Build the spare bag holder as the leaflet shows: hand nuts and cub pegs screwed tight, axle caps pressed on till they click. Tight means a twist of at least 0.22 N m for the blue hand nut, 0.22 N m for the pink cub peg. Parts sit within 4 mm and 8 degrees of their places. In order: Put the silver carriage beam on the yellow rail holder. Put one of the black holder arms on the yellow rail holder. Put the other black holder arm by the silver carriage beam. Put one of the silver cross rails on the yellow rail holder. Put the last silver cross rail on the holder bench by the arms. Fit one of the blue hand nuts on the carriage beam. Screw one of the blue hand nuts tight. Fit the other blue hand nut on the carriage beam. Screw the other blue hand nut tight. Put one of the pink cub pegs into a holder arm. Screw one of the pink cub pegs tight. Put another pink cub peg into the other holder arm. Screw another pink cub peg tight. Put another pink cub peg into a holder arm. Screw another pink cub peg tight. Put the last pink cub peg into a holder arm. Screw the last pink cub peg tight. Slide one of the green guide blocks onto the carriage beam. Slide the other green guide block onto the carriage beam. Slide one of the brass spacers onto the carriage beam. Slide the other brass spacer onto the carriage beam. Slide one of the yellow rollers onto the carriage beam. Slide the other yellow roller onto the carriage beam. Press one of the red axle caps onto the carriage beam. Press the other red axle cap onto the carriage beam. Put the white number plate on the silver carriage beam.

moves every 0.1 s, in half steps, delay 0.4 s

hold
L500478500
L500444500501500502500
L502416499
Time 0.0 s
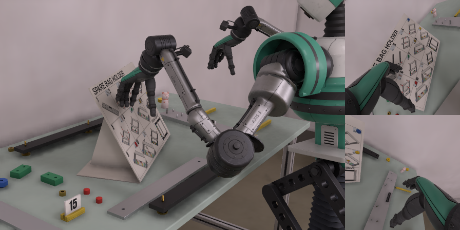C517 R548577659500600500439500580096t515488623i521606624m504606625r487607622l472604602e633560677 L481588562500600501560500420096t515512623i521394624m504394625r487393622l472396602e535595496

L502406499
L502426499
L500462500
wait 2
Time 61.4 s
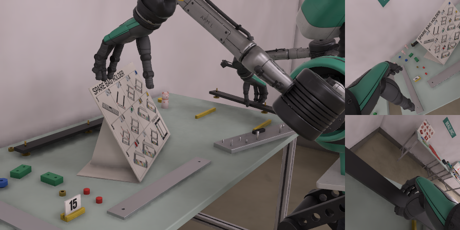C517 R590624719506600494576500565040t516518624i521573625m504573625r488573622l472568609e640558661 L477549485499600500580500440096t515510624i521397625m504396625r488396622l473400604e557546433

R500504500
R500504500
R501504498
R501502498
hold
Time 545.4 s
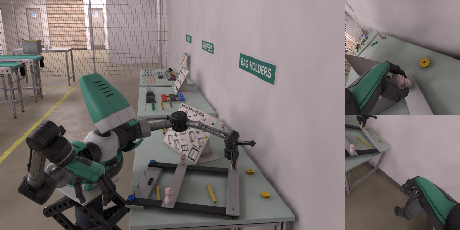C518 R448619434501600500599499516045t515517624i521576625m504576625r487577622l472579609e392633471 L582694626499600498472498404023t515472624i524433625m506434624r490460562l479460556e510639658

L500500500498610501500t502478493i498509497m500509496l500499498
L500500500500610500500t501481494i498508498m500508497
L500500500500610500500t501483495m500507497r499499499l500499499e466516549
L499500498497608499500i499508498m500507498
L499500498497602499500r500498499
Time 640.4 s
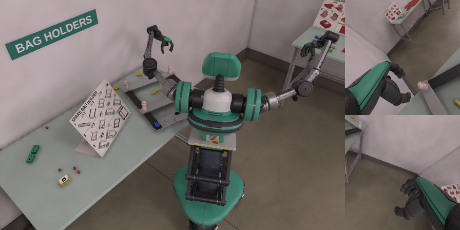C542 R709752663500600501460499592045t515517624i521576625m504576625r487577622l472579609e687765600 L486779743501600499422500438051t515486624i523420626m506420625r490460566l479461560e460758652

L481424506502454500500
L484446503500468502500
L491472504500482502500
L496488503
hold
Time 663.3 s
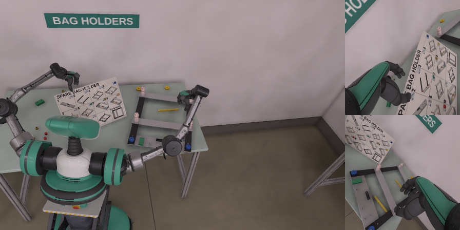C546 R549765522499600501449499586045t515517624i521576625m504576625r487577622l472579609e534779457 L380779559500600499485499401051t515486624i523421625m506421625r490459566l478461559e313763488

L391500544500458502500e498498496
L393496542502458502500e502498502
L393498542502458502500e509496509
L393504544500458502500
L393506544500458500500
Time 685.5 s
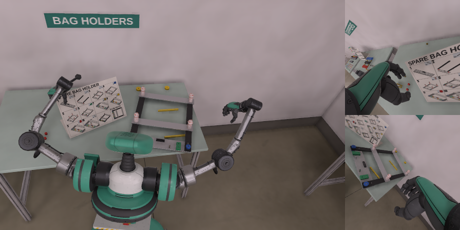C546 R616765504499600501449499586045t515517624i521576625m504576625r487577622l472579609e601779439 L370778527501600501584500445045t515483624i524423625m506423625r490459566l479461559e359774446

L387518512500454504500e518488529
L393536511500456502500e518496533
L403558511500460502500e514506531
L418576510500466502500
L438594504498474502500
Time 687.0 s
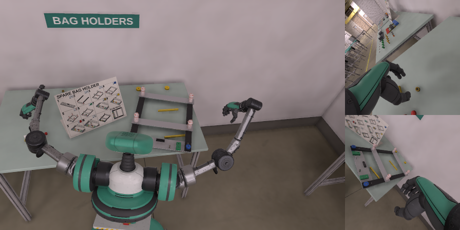C546 R615765505499600501449499586045t515517624i521576625m504576625r487577622l472579609e601778439 L318829534501600500598499517045t515483624i524423625m506423625r490459566l479461559e359786453

L500516500
L500506500
L500502500
L500500500
hold
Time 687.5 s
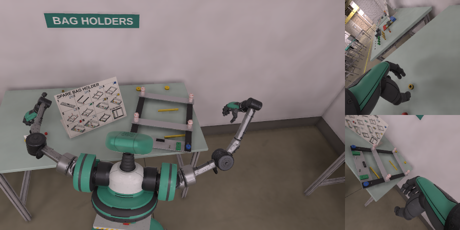C546 R615765505499600501449499586045t515517624i521576625m504576625r487577622l472579609e601779439 L318841534501600500598499517045t515483624i524423625m506423625r490459566l479461559e359789453

hold
L500514498t500497500i500502500m500503500
L500532496t500495500i500505500m500505500
L500548496
L500550498i500501500m500501500
L500536500t500491499i500504500m500504499r500500498l500500499
L500520500t500499500i500501500m500501500r500501500l500501500
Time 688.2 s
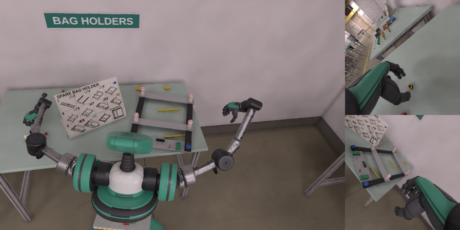C546 R616765505499600501449499586045t515517624i521576625m504576625r487577622l472579609e601779439 L318843533501600501598499517042t515482624i524424625m506425625r490459566l479461559e359790452

L498510498t501493499i500504499m500504499r500500499l500500499
L498512498t501490498i499505499m500505499r500500497l500500497
Lt501493499i500504500m500503500l501500497
L496512498498500500500t500503501i500497501m500497501r500500502l500500502
Lt500508502i501495501r500500502l500500502
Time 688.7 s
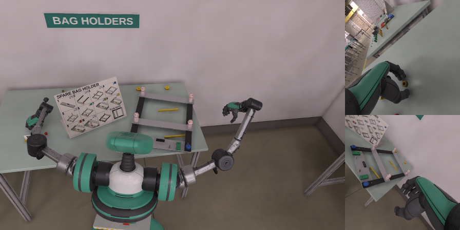C546 R616765504499600501449499586045t515517624i521576625m504576625r487577622l472579609e601779439 L318852533501600501598499517032t515476624i524429625m506430625r490460565l479461559e359792453

L496512498t500509502i501493501m500495501r500500502l500500502
Lt499510502i501493501m500496501r500500501l500500501
Lt499510501
Lt499511501i500495501m501497501
L498502502500500500500t499511501
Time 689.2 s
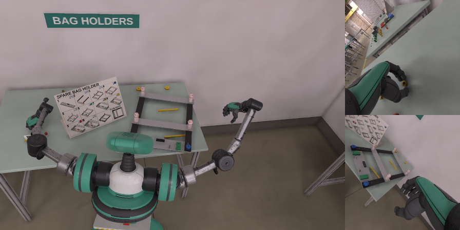C546 R616765504499600501449499586045t515517624i521576625m504576625r487577622l472579609e601779439 L318852533502600501598498517026t516472624i523432625m506431625r490460565l479461559e359792453

Lt499510501
hold
Lt500501501
Lt500499500i500499500m500499501
Lt500498500i500501500
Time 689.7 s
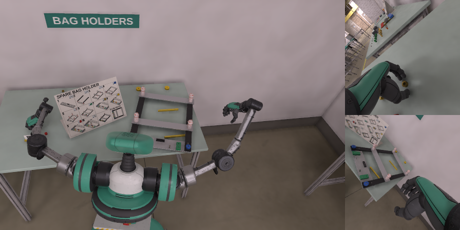C546 R616765504499600501449499586045t515517624i521576625m504576625r487577622l472579609e601779439 L318851533502600501598498517037t515479624i524428625m507428625r490460566l478461559e359792453

L498508500498500500500t500497500i500503500
L498508500496500500500t500496500
L498510500t500495500m500500501
Lt500494499
L498510498m499501500
Lt501494499
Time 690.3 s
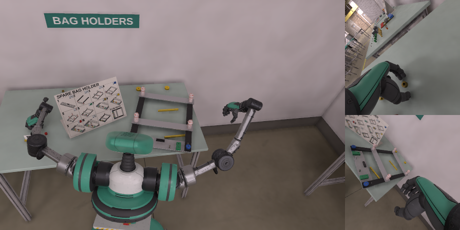C546 R616765504499600501449499586045t515517624i521576625m504576625r487577622l472579609e601779439 L318851534502600501598498517041t514483625i524427626m507428626r490460566l478461559e359792453

Lt501495500
Lt501496500m500501500
Lt501496500i500505500m500504500
Lt500492500i500511500m501510500
Lt500487500i500514500m500513500
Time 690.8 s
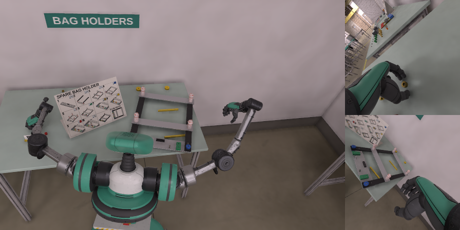C546 R616765504499600501449499586045t515517624i521576625m504576625r487577622l472579609e601779439 L318851534501600500598499517035t515478624i524428626m506428626r490460566l478461559e359792454

Lt500491500i500509499m500508500
Lt500495499i499508498m500503499
Lt501492497i498509497m500504497r500500497l501500498
R498500502 Lt501491497i499507498m500506497
Lm500505498r500500497l501499497
Lr500500497
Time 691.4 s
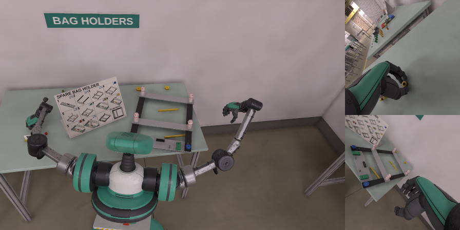C546 R616765504499600501449499586045t515517624i521576625m504576625r487577622l472579609e601779439 L317851533501600500598499518015t515467625i525436627m506440626r490460566l478461559e359792454

Lr500500497l501500498
Lr500500497l500500498
L500506500
L498500500r500499497l500500498
L498490500
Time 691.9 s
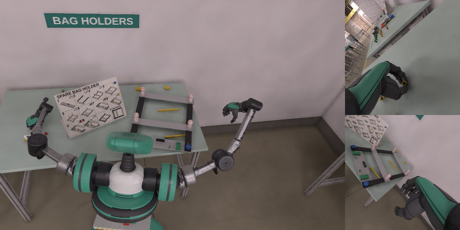C546 R616765504499600501449499586045t515517624i521576625m504576625r487577622l472579609e601779439 L318852533501600500598499517009t515465624i524440625m506441625r490460562l479460556e359792454

L498476500t501491497r500499498l500499498
L500462500
L502446500r499499498
L502430500
L500408500r500499499l500499499
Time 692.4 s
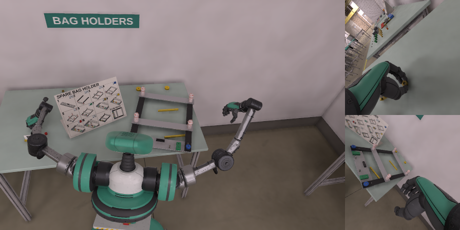C546 R615765505500600501449499586045t515517624i521576625m504576625r487577622l472579609e601779439 L317850534501600500598499517009t515465624i524440625m506441625r490459558l479460553e359792454

L500392498
L500384500e511464509
L502384500e517458515
L502382500e521454519
L506386498500504500500
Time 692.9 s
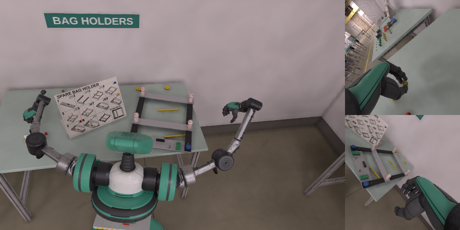C546 R615765505500600501449499586045t515517624i521576625m504576625r487577622l472579609e601779439 L317833534501600500599499517009t515465624i524440625m506441625r490458556l478459551e359789453

L514384499500510500500
L526388496500518500500
L546396493500532500500
L564410492498546502500
L582434490498558502500
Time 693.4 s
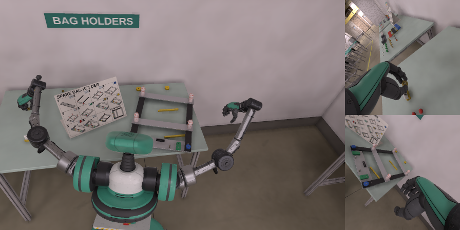C546 R616765505499600501449499586045t515517624i521576625m504576625r487577622l472579609e601779439 L318803534501600500599499515009t515465624i524440625m506441625r490458556l478458551e363779456

L595456487500566500500e472506448
L601478487500572498500e470518450
L601490487500574498500
L601500487498574498500
L601502489498572498500
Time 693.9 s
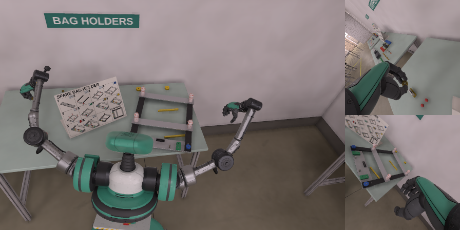C546 R616765505499600501449499586045t515517624i521576625m504576625r487577622l472579609e601779439 L333780531499600500598501478009t515465624i524440625m506441625r490458556l478458551e362773452

L603502489500574498500
L603502489500574498500
L603502487500574498500
L601502489498574496500
L601502489498574496500
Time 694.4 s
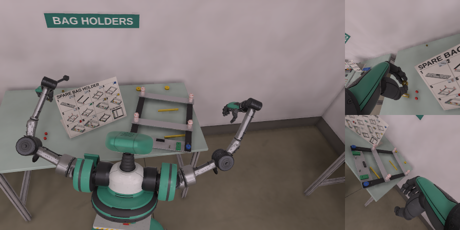C546 R616765505499600501449499586045t515517624i521576625m504576625r487577622l472579609e601779439 L362778527498600500560501420009t515465624i524440625m506441625r490458556l478458551e356780441

L603502489498572498500
L603502489500572498500
L603500489500574496500
L603500489498574496500
L603500489498574498500
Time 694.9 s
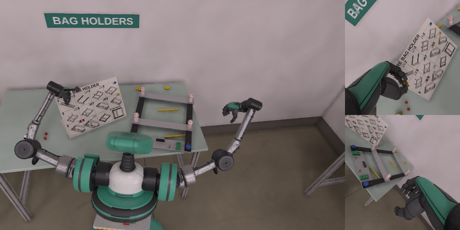C546 R616765505499600501449499586045t515517624i521576625m504576625r487577622l472579609e601779439 L385778524498600500506500400009t515465624i524440625m506441625r490458556l478458551e355782440

L603502489500574498500
L603502489500572496500
L603502489498572496500
L603502489498574498500
L605502489498574498500e540476557
